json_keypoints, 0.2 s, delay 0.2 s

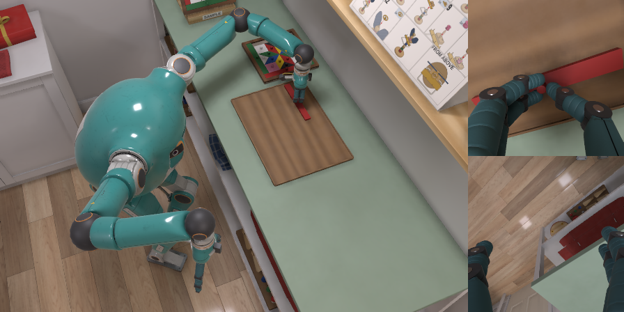R 407 -452 247, 0 0 -100, 0 100 0, 126, tips 0 -75 146, 12 74 147, -12 74 147. L 519 396 32, 0 -1 -100, -24 97 0, 2, tips 0 9 146, 12 -10 147, -12 -11 147. Base. Camera 620 -884 1443, -16 54 -82, 96 26 -1
{"right": {"points": [407.0, -452.1, 366.8, 407.0, -525.1, 246.8, 407.0, -379.0, 246.8], "thumb": [0.0, -74.9, 145.6], "index": [11.5, 73.6, 146.7], "middle": [-11.5, 73.6, 146.7]}, "left": {"points": [519.2, 396.9, 152.0, 516.1, 406.8, 32.0, 521.2, 385.8, 32.1], "thumb": [0.0, 8.5, 145.6], "index": [11.5, -9.6, 146.8], "middle": [-11.5, -10.9, 146.7]}, "base": [0.0, 0.0, 0.000]}

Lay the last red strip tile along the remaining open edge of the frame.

{"right": {"points": [407.1, -452.1, 366.9, 407.1, -525.2, 246.9, 407.1, -379.1, 246.9]}, "left": {"points": [514.5, 405.2, 182.6, 512.3, 414.5, 62.6, 515.4, 394.8, 62.6], "thumb": [0.0, 7.6, 144.8], "index": [11.5, -7.1, 146.7], "middle": [-11.5, -9.3, 146.6]}}
